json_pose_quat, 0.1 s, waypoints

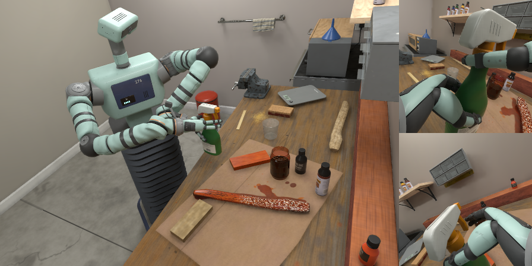R 514 180 247, -41 86 -31, 90 43 -1, 79, tips 13 -6 104, 18 87 105, 3 85 105. L 495 181 157, 82 15 -55, 18 -98 0, 45, tips 13 -11 105, 17 -69 106, 2 -68 105. Camera 1293 -166 783, -77 29 -57, 45 88 -15
{"right": {"position": [0.514, 0.180, 0.247], "rotation": [0.500, -0.433, -0.683, -0.312], "gripper": 0.079, "thumb": [0.013, -0.006, 0.104], "index": [0.018, 0.087, 0.105], "middle": [0.003, 0.085, 0.105]}, "left": {"position": [0.495, 0.181, 0.157], "rotation": [0.043, -0.876, -0.080, -0.474], "gripper": 0.045, "thumb": [0.013, -0.011, 0.105], "index": [0.017, -0.069, 0.106], "middle": [0.002, -0.068, 0.105]}}

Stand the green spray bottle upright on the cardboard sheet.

{"right": {"position": [0.522, 0.164, 0.250], "gripper": 0.074, "thumb": [0.013, -0.005, 0.104], "index": [0.017, 0.084, 0.105], "middle": [0.003, 0.083, 0.105]}, "left": {"position": [0.494, 0.181, 0.159], "rotation": [0.046, -0.876, -0.083, -0.474], "gripper": 0.031, "thumb": [0.017, -0.040, 0.098], "index": [0.017, -0.047, 0.101], "middle": [0.003, -0.059, 0.103]}}
